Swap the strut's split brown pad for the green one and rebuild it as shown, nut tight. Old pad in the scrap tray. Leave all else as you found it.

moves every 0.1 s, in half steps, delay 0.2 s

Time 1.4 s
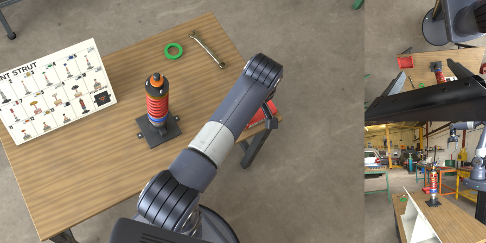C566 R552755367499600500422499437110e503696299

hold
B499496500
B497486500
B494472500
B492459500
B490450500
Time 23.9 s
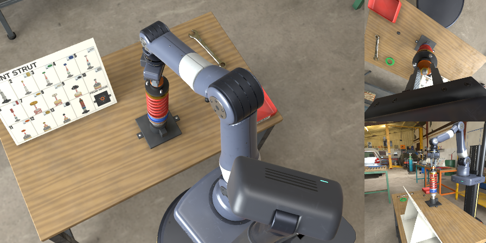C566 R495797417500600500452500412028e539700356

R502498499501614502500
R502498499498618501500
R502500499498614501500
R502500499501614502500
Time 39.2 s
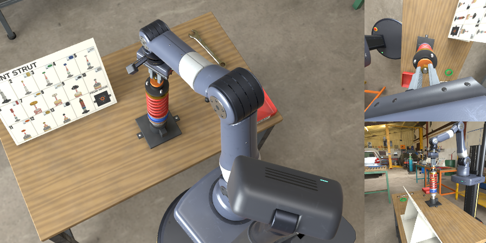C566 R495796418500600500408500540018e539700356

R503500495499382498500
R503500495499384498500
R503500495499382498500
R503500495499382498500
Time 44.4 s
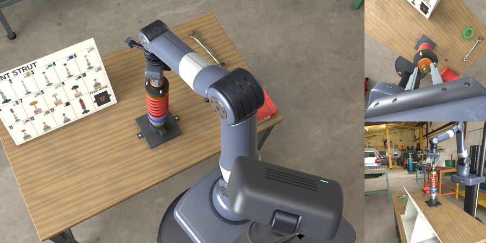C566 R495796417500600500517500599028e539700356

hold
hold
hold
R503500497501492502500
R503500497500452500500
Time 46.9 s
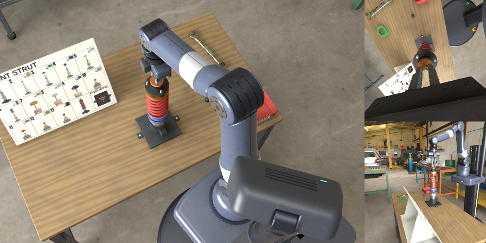C566 R495795418500600500561500421018e539700356

R503498497501390498500
R503496497500432500500
R503494497498476501500
hold
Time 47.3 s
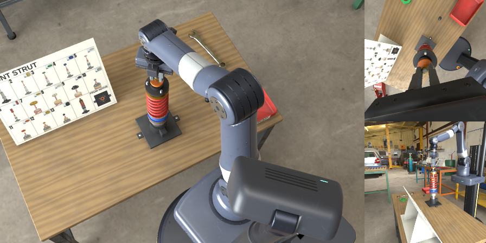C566 R495795418500600500600500493018e539700355

R501498498500500500500
hold
hold
R503484497
R504472499
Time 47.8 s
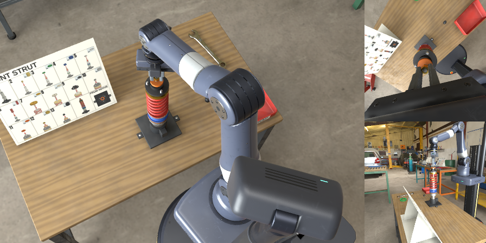C566 R495795418500600500600500495018e539700355

R506464500
R512466505500504500500
R533482526500514500500
R555506546500528500500
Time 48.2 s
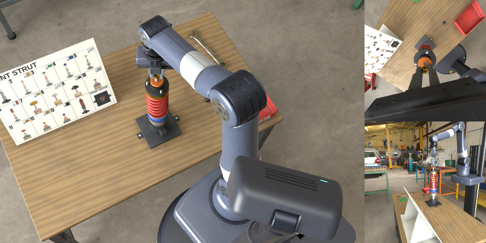C566 R496789418500600500600500494018e541699353

R570536559500542500500
R571562558500554500500
R561586551500558500500
R548600542502560499500
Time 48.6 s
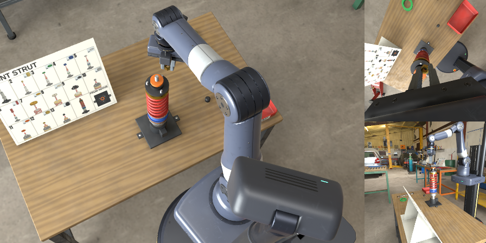C566 R507793428500600500595500470018e542701361

R536610531502560499500
R525612522502560499500
R517616516500560500500
R515618514500558500500
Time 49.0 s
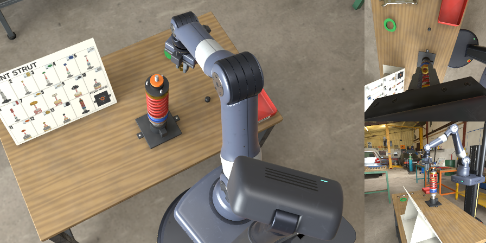C566 R517818437500600500569500427018e540708375

R512618513502558499500
R511618509502558499500
R511618509502558501500
R512618511501558502500
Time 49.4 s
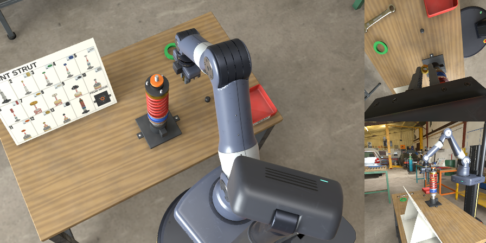C566 R520841440501600499536499407018e536720390

R514614512500558500500
R517616514502560499500
R522612518502558501500
R525598520501552502500
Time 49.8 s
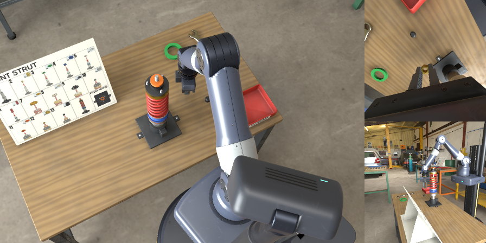C566 R523871443500600499486499401018e534738405

R519584515500536500500
R511566507502518499500
R504548501
R502534499
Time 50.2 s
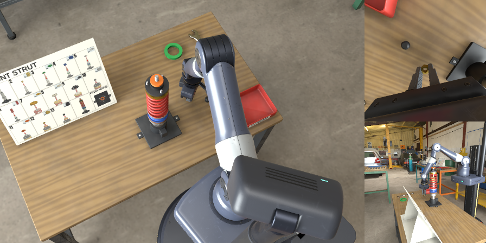C566 R527889446500600499459500409018e535754414

R502520499
R501510498
R501506498
hold
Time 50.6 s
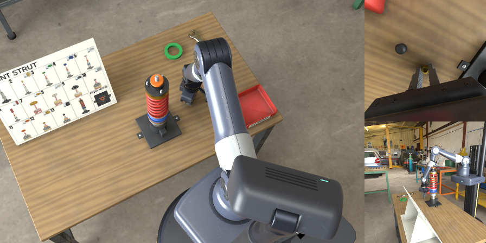C566 R527895446500600500459500409018e535758415

hold
R500500500
hold
hold
hold
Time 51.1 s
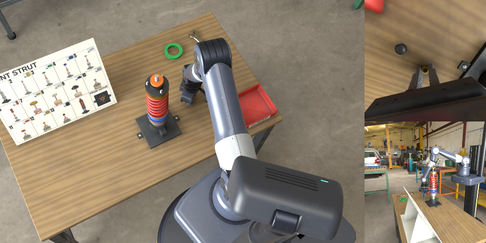C566 R527895447500600500459500409018e535758415

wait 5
R500498500500500500512
hold
hold
hold
hold
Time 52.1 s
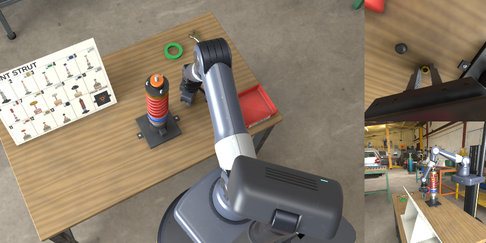C566 R527894447500600500459500409030e535758415

R501500498
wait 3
R501482498
R501462498500502500540
R499428498500510500540
R495398497500520500540
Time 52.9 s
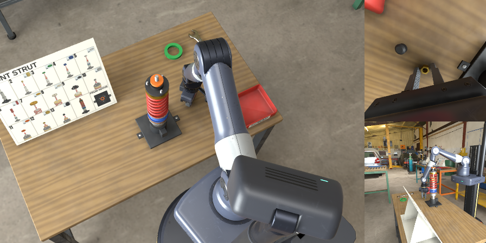C566 R527892446500600500459500409031e535755414

R489380499499528498540
R485380500498534499540
R478378502498536501540
R471380502498534501539
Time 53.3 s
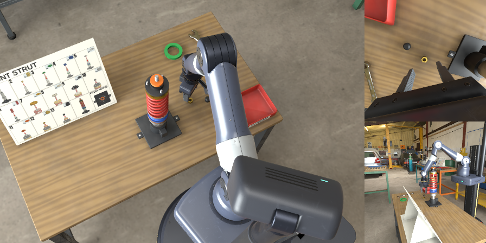C566 R525871446501600500445500417067e536736405

R465380502500534500500
R463384501500534500500
R458388500500534500500
R454386499500534500500
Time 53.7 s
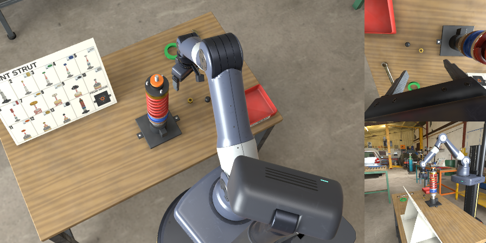C566 R518842447500600499423500436107e536722392

R448388493500534500500
R445392485501532502500
R445398475501530502500
R444402460501528502500
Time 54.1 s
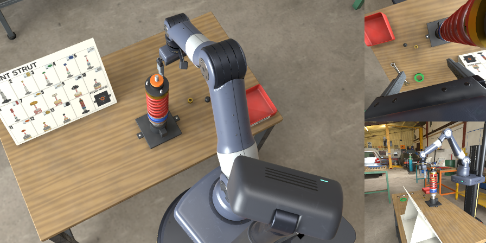C566 R506818445500600500409500458110e535713381

R450416438500526500500
R459434418498522501500
R475462403498514501500
R494492402
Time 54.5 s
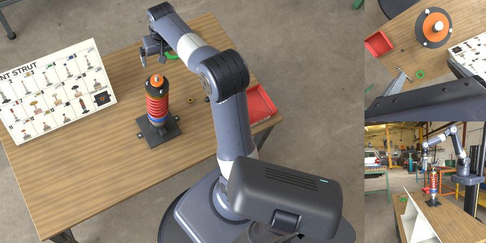C566 R496799433500600500403500477110e535705367

R503516432
R506534463
R503550489
R501558498
